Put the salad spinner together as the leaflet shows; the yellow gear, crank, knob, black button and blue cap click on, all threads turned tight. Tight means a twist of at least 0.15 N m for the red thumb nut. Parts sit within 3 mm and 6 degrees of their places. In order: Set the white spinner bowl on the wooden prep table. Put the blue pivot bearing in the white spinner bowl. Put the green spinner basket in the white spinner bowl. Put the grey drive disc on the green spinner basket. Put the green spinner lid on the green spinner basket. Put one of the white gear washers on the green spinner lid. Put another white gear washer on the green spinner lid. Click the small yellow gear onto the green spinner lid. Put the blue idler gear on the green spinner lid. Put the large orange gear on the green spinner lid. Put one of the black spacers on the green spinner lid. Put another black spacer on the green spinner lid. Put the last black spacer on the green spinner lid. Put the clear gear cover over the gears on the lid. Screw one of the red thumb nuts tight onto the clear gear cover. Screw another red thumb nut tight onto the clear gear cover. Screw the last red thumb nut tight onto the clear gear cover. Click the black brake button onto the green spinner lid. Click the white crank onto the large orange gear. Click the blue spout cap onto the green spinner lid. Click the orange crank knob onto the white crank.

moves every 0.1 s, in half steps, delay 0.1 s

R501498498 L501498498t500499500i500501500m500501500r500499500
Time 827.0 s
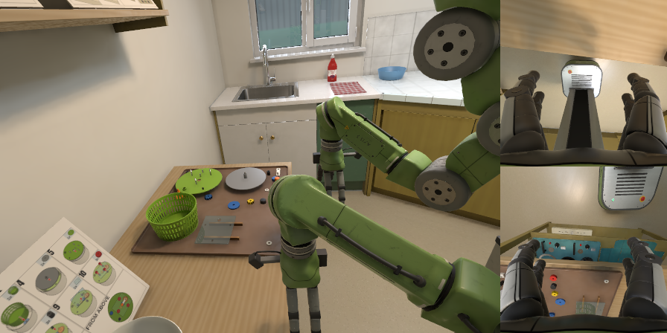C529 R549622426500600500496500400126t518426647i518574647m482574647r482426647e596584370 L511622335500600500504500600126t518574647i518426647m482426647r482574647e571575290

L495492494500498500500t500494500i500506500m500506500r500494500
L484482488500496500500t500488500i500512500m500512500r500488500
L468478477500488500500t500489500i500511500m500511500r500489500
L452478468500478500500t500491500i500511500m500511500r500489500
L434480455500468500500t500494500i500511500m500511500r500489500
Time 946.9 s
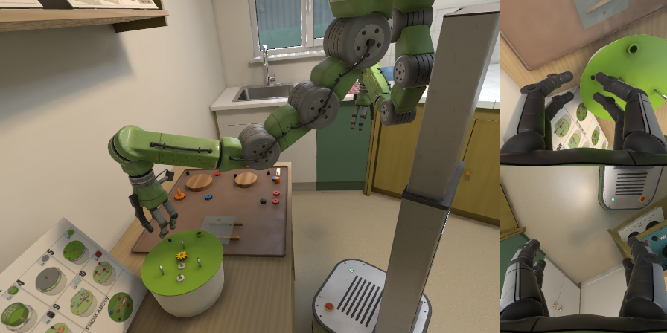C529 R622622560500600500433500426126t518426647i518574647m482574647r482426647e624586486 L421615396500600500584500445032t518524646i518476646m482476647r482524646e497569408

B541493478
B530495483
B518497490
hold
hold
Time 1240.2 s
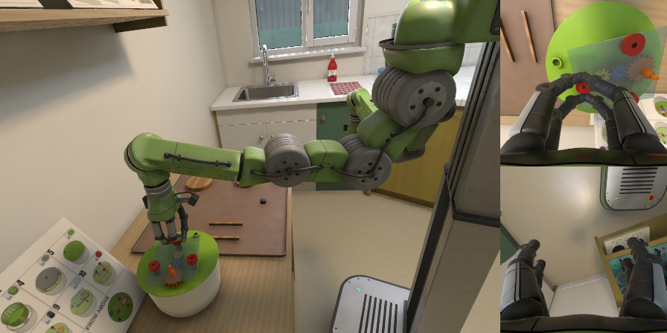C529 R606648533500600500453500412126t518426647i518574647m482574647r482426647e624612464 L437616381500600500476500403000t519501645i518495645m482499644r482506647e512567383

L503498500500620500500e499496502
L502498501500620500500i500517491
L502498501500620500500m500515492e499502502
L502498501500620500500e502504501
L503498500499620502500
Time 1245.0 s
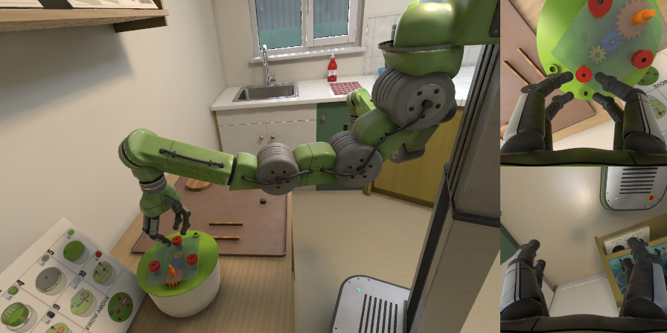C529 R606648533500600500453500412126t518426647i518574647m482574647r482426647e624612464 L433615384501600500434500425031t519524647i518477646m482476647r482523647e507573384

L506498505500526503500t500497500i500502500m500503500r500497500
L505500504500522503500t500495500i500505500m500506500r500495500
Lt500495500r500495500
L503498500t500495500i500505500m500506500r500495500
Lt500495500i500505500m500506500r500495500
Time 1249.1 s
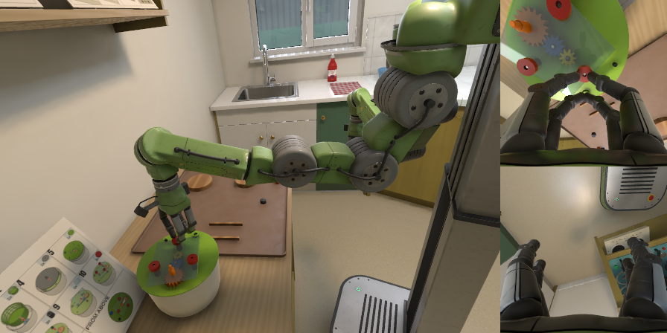C529 R607648534500600500453500412126t518426647i518574647m482574647r482426647e624612464 L440615384499600500432499573009t520512645i518487645m482497646r482506646e515569385

L503516492501544498500t498476486i500536477m500537472r500463473
L503516492501544498500t498475486i500538477m500538471
L503516492502540497500t498474485i500538475m500539469r500462471
L501516496502526497500
hold
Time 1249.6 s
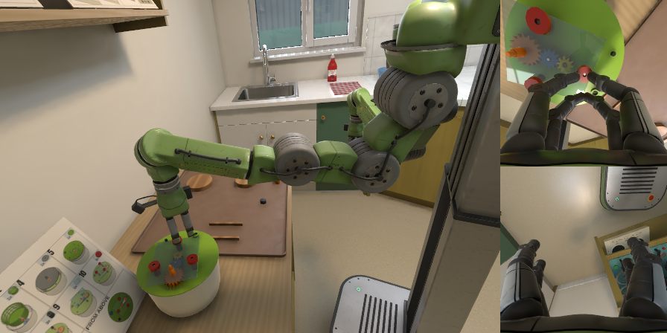C529 R607648533500600500453500412126t518426647i518574647m482574647r482426647e624612464 L441615383499600500461499592009t520512645i518487645m482497646r482506645e517568384

hold
hold
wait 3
L498502499501502498500
Li500538476m500538470r500462472
L500504500500504497500t499482490i500528484m500527481r500473482
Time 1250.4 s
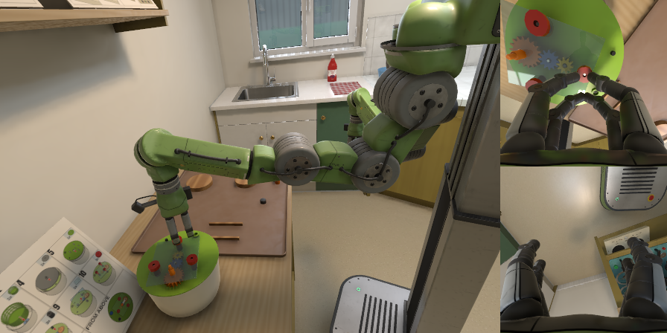C529 R606648533500600500453500412126t518426647i518574647m482574647r482426647e624612464 L441615383499600500462499592009t519512645i518487645m482497646r482506645e517567384

L501504498t499499499i500507497m500501496r500497496
L501504498501502498500t499511502i500491502m500481501r500516501
Lt499513502i500488502m500480502r500518502
Lt500515502i500485502m500483502
Lt500511502i500493501r500508501
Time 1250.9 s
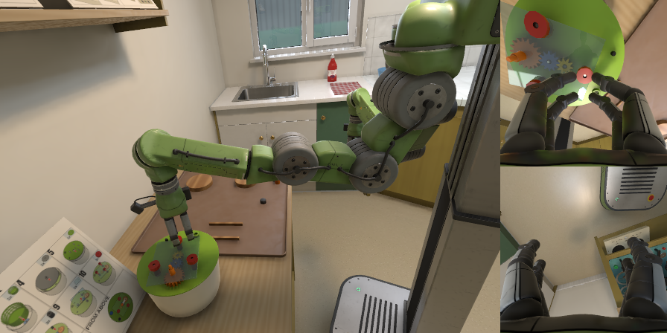C529 R606648533500600500453500412126t518426647i518574647m482574647r482426647e624612464 L441615383500600500463500593027t518522646i518479646m482481647r482519646e516567384

Lt500502500i500498500
Lt500498500i500501500
Lt500496500
L502498501
Lt500499500
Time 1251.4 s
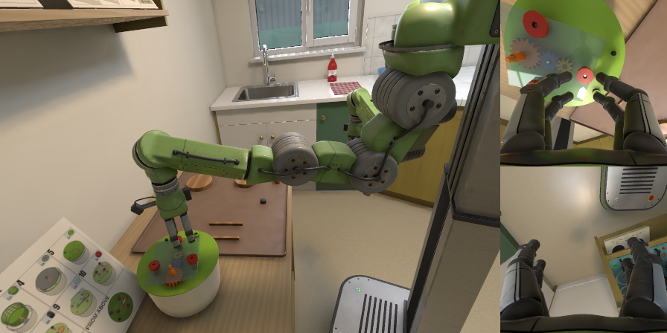C529 R606648533500600500453500412126t518426647i518574647m482574647r482426647e624612464 L441615383500600500463500593034t518525647i518475647m482476647r482524647e516567383

hold
L503496500
L503484500
L505472504
L518468520
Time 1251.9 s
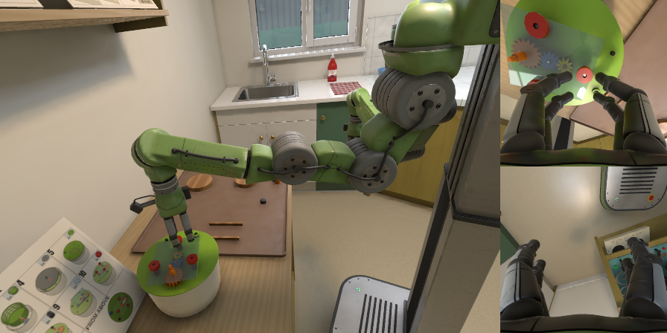C529 R606648533500600500453500412126t518426647i518574647m482574647r482426647e624612464 L441614383500600500463500593033t518525647i518475647m482476647r482524647e516566384

L534476542
L553494570500498500500
L568510591498496499500
L577522602498496499500
L579528606500496500500
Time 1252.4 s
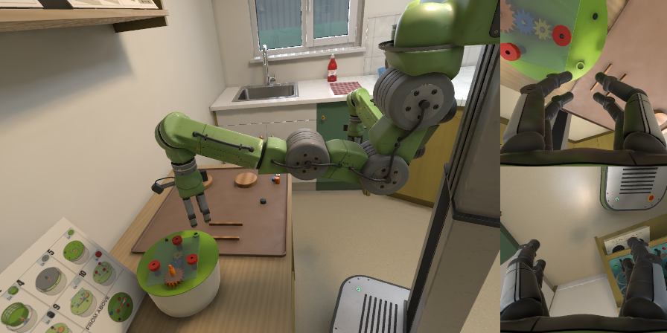C529 R606648533500600500453500412126t518426647i518574647m482574647r482426647e624612464 L452612398500600500462500592033t518525647i518475647m482476647r482524647e525568389

L579534606501496498500
L578536603501496498500
L577538602501496498500
L577542602501496498500
L577544602501496498500
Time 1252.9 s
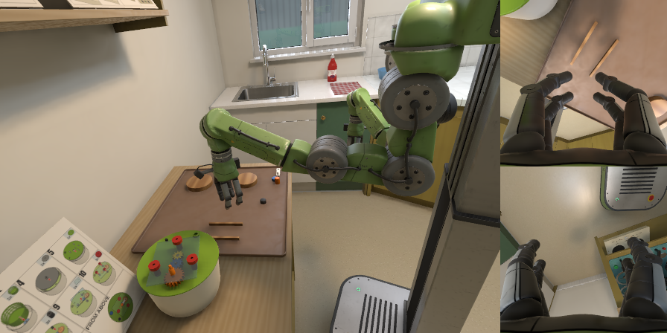C529 R606648533500600500453500412126t518426647i518574647m482574647r482426647e624612464 L471621426499600500458500591033t518525647i518475647m482476647r482524647e540578398

L575544601501496498500
L575546598501496498500
L573550597501496498500
L566552587501496498500
L556548573
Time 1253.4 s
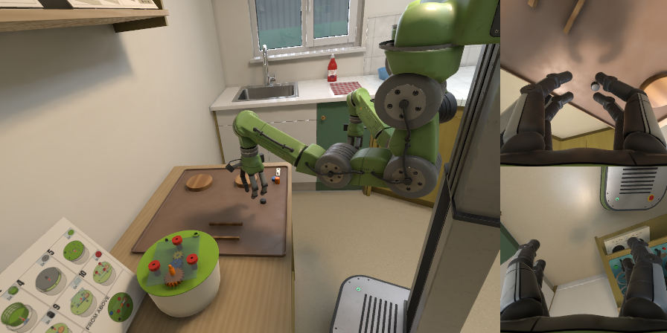C529 R606648534500600500453500412126t518426647i518574647m482574647r482426647e624612464 L490633452500600499455501589033t518525647i518475647m482476647r482524647e548587405

L542544555502498501500
L531538539
L519530521
L509518509503500500500
hold
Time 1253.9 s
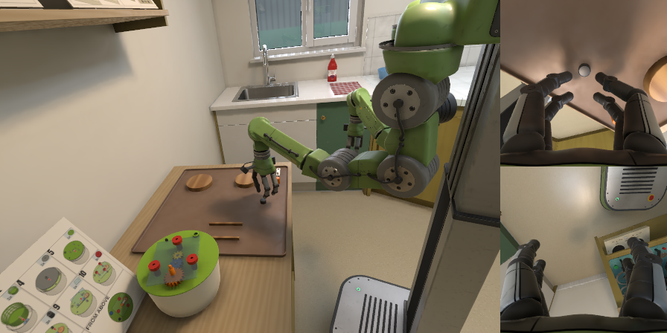C529 R606648534500600500453500412126t518426647i518574647m482574647r482426647e624612464 L498643463500600499454501589033t518525647i518475647m482476647r482524647e552594410

L501502498
hold
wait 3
L500498497
L498498496
hold
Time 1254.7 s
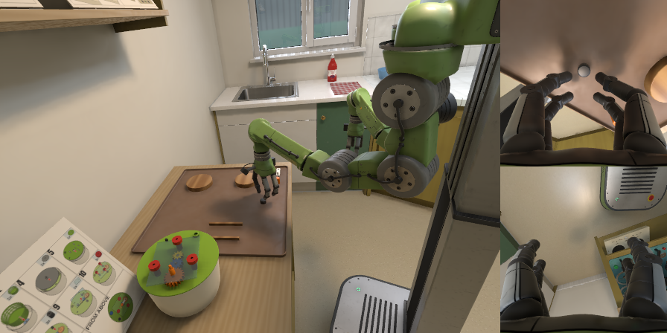C529 R606648534500600500453500412126t518426647i518574647m482574647r482426647e624612464 L498644463500600500454500589033t518525647i518475647m482476647r482524647e552595409

hold
hold
L502510497
L504520498
L503528500
L503530500
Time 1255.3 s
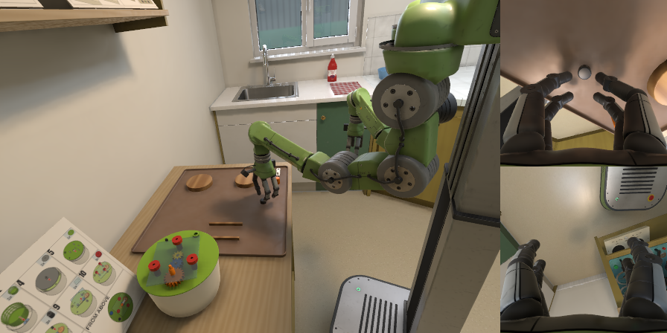C529 R606648534500600500453500412126t518426647i518574647m482574647r482426647e624612464 L498647463500600500454500589033t518525647i518475647m482476647r482524647e552596409

L501526498
L501516498
L501506498
hold
L501500498
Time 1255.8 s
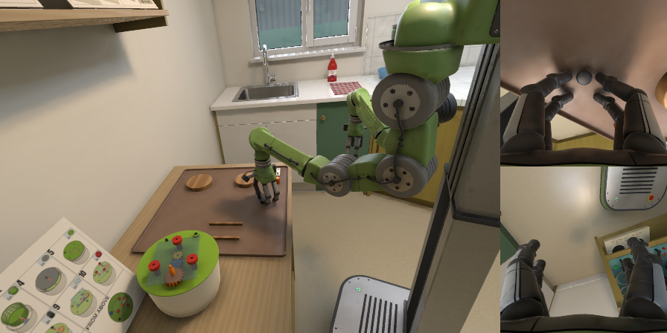C529 R606648534500600500453500412126t518426647i518574647m482574647r482426647e624612464 L498651463500600500454500589033t518525647i518475647m482476647r482524647e552598409

Lt500497500i500503500m500503500r500497500
Lt500494500i500505500m500505500r500494500
Li500505500
Lt500494500i500505500m500505500r500494500
Lt500494500i500505500m500505500r500494500
Lt500499500i500502500m500505500r500494500
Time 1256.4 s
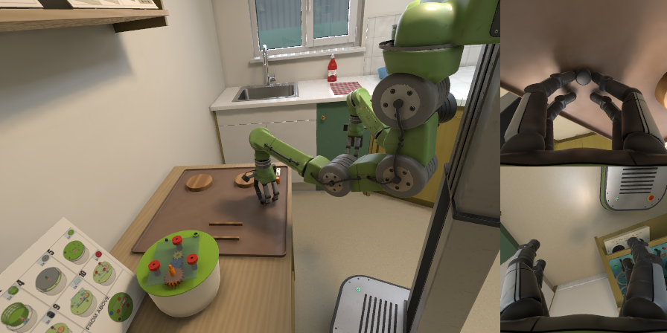C529 R606648534500600500453500412126t518426647i518574647m482574647r482426647e624612464 L498652463500600500454500589021t518518647i518480647m482481647r482518647e552598409

Li500501499m500505500r500494499
Lm500505500r500494500
Lm500505500r500495500
Lm500505500r500495500
Lm500505500r500494500
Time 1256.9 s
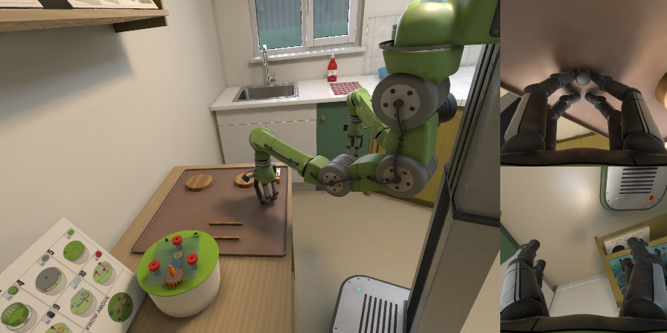C529 R606648534500600500453500412126t518426647i518574647m482574647r482426647e624612464 L498652463500600500454500589022t518518647i518480647m482489647r482509647e552598409

Lm500505500
Lt500498500m500503500r500499500
Lt500494498i500507498m500506497r500494497
Lt500489496i500513495m500512493r500488493
Lt500487494i500518493m500516491r500484491
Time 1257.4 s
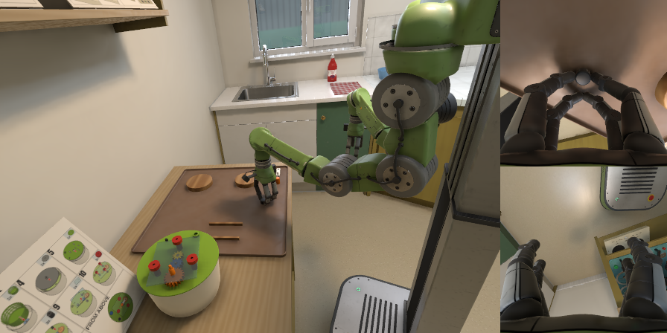C529 R606648534500600500453500412126t518426647i518574647m482574647r482426647e624612464 L498652463500600500454500589020t518517647i518481646m482493646r482506647e552598409

Lt500489495
Lt500489496m500515493
hold
hold
L501488498
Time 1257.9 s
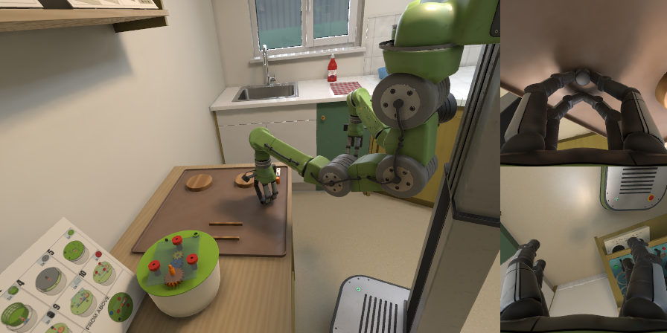C529 R606648534500600500453500412126t518426647i518574647m482574647r482426647e624612464 L498652463500600500454500589018t518516646i518481646m482494646r482505646e552598409

L498476496
L488464486502496501500
L473456473501490498500
L454450457501480498500
L439450444500472500500
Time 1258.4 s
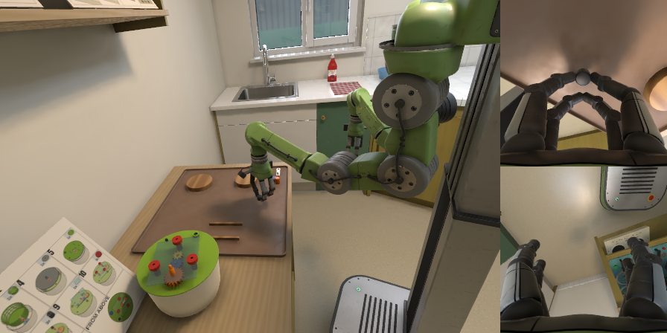C529 R606648534500600500453500412126t518426647i518574647m482574647r482426647e624612464 L494644460500600501450499586018t518516646i518481646m482494646r482505646e551596408

L429454434500466500500
L424454431498464499500
L423456429498464499500
L423460429499464502500
L421462428499464502500
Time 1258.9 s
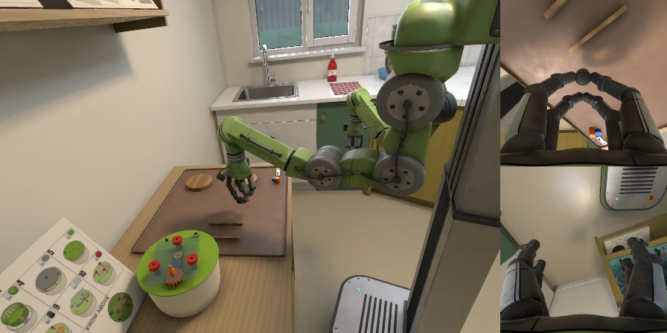C529 R606648534500600500453500412126t518426647i518574647m482574647r482426647e624612464 L475632443500600501426500567018t518516646i518482646m482494646r482505646e541589406

L422464427499464502500
L421464426499464502500
L419466427500464500500
L419466427500462500500
L419468427499462502500
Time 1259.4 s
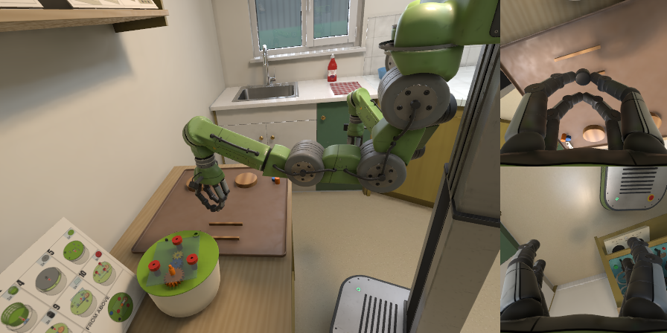C529 R606648533500600500453500412126t518426647i518574647m482574647r482426647e624612464 L454623424501600501408500539018t518516646i518482646m482494646r482505646e527581401

L421472426499464502500
L419474427500464503500
L426478432500468503500
L434482440499474504500
L448490453498486503500
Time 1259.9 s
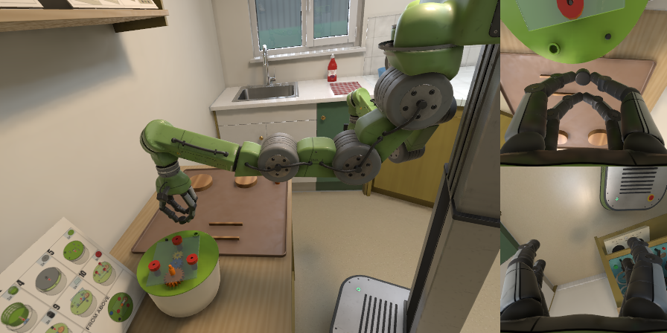C529 R606648533500600500453500412126t518426647i518574647m482574647r482426647e624612464 L434617405501600501400501509018t518516646i518482646m482494646r482505646e510571395

L458496462500494503500
L473502476
L487506488
L498506496
hold
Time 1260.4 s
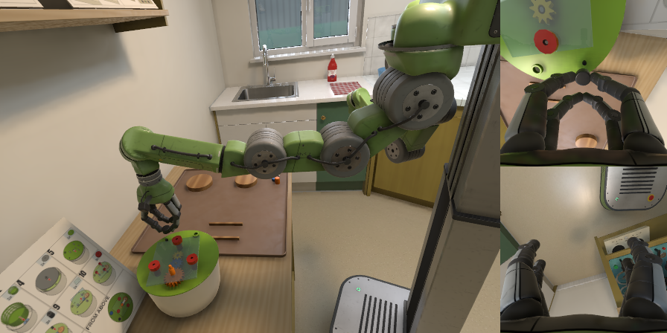C529 R606648533500600500453500412126t518426647i518574647m482574647r482426647e624612463 L425617398500600501400500504018t518516647i518482646m482494646r482505646e502565391

hold
hold
hold
L503498502
hold
hold
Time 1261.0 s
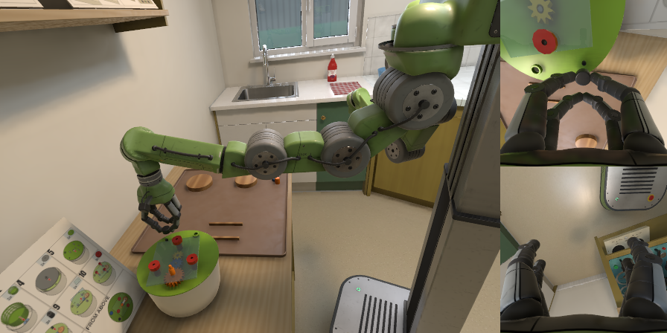C529 R606648533500600500453500412126t518426647i518574647m482574647r482426647e624612463 L425618398500600501400500504018t518516647i518482646m482494646r482505646e502566391

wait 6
L504498498
L502498494
L501500491
L501500488498500499500
L502500487
L501500488
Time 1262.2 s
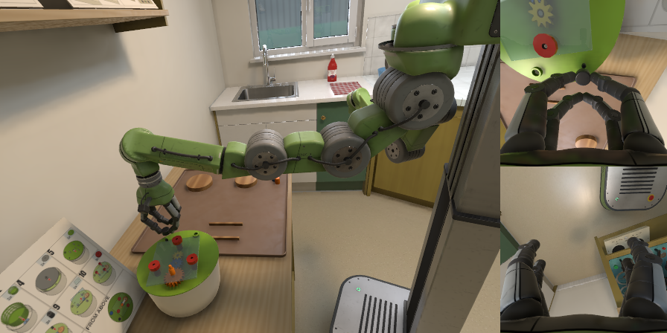C529 R606648533500600500453500412126t518426647i518574647m482574647r482426647e624612463 L425618396500600500400500504018t518516647i518482646m482494646r482505646e502566390

L501500491
L502500494
L502500497
L502502497
L503504500
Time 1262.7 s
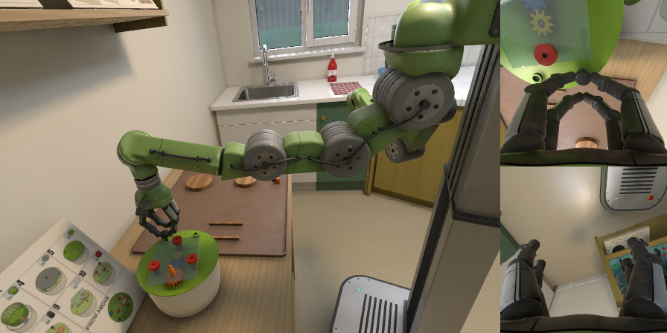C529 R606648533500600500453500412126t518426647i518574647m482574647r482426647e624612463 L425619394500600500400500504018t518516647i518482646m482494646r482505646e501566389

L503508500
L503510500
L503510500
L503508500
L503506500
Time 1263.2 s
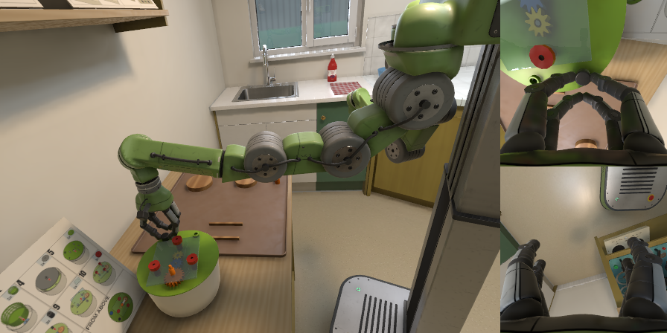C529 R606648533500600500453500412126t518426647i518574647m482574647r482426647e624612463 L425621394500600500400500504018t518516647i518482646m482494646r482505646e501567389

L503502500
hold
hold
Lt500494497i500510497m500508496r500491496
Lt500499500i500501500m500501500r500499500
Lt500501500i500499500m500499500r500501500
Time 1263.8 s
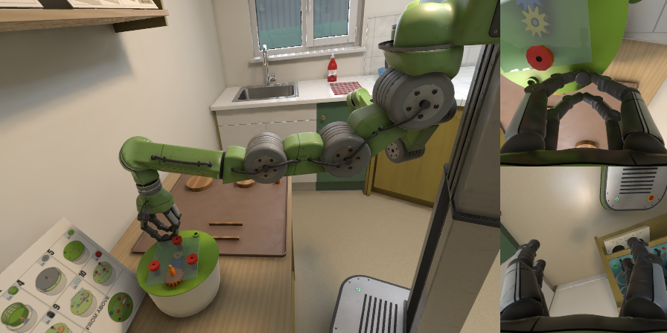C529 R606648533500600500453500412126t518426647i518574647m482574647r482426647e624612463 L425622394500600500400500504019t518516646i518481646m482494646r482505646e502567389

Lt500501500i500498500m500499500r500502500
Lt500502500i500498500m500498500
Lt500502500i500498500m500498500r500502500
Lt500507500i500493500m500489500r500511500
Lt500505500i500495500m500487500r500515500
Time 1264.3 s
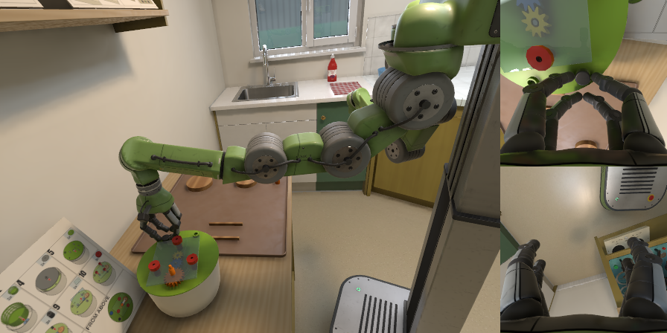C529 R606648533500600500453500412126t518426647i518574647m482574647r482426647e624612463 L425622394500600500400500504024t518519647i518478646m482491646r482507646e502567389

Lt500502500i500497500
Li500501500r500508500
L504492501i500503500m500497500
L504482501
L503474502t500494499i500504500m500504500r500496500
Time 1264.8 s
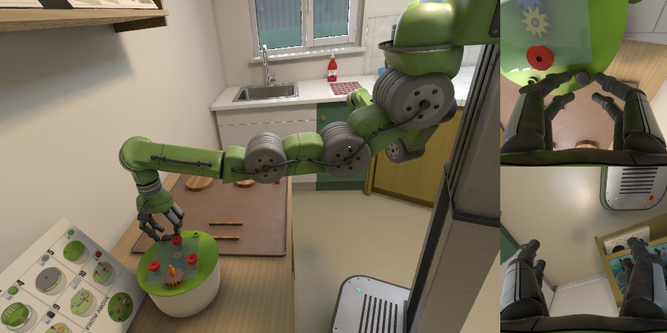C529 R606648533500600500453500412126t518426647i518574647m482574647r482426647e624612463 L425622394500600500400500504032t518523647i518475646m482478646r482522646e502567389

L505474504i500505500
L505480504t500495500
Lt500496500i500505500m500504500r500496500
Lt500496500i500505500m500504500r500496500
Lt500495500i500505500m500504500r500496500
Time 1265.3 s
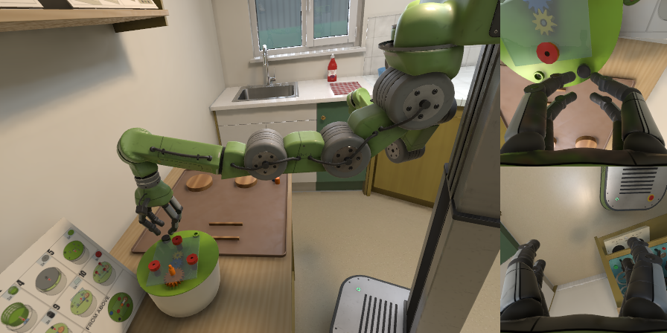C529 R606648533500600500453500412126t518426647i518574647m482574647r482426647e624612463 L425617395500600500400500504019t518516646i518481646m482482646r482518646e502565389

Lt500496500i500505500m500504500r500496500
Lt500496500i500505500m500504500r500496500
Lt500496500i500505500m500504500r500496500
Lt500496500i500505500m500504500r500496500
Lt500496500i500505500m500504500r500496500
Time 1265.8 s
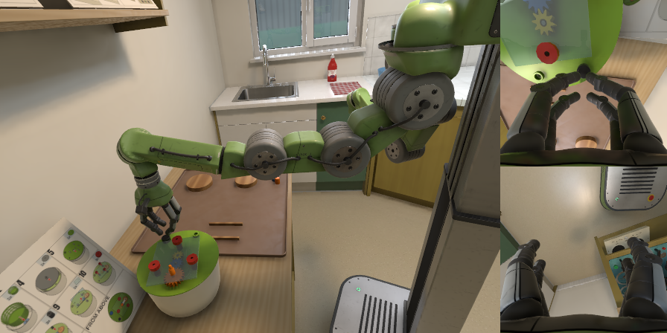C529 R606648533500600500453500412126t518426647i518574647m482574647r482426647e624612463 L425617395500600500400500504005t518510646i518488647m482488646r482512646e502565389

L503504500t500496500i500505500m500504500r500496500
L503510500i500505500m500504500r500496500
L503514500m500504500r500496500
L503514500t500497499i500505498m500503499r500498499
L504512501t500495498i500507497m500505498r500495498
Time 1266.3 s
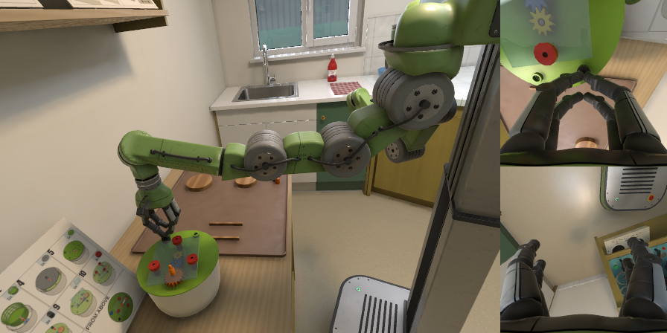C529 R606648533500600500453500412126t518426647i518574647m482574647r482426647e624612463 L425619394500600500400500504000t518506647i518493647m482493647r482507647e502566389

L504514501t500491496i500512494m500510495r500490495
Lt500488494i500517491m500515492r500485492
Lt500487494i500518491m500516492r500484492
L503508500
L503502500r500485493
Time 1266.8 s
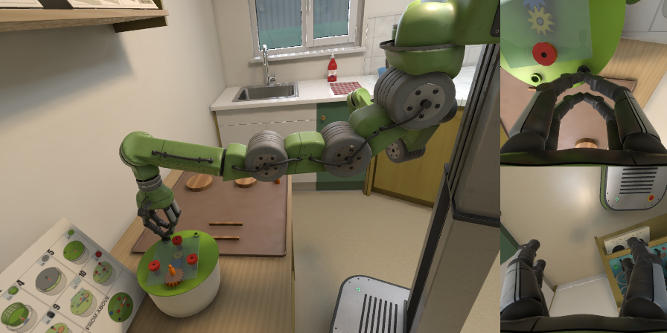C529 R606648533500600500453500412126t518426647i518574647m482574647r482426647e624612464 L425620395500600499400500504000t518505646i518494646m482495646r482506645e502567390

L503498500
L503494500
L503494500500500500500
Lm500515493
L504496501
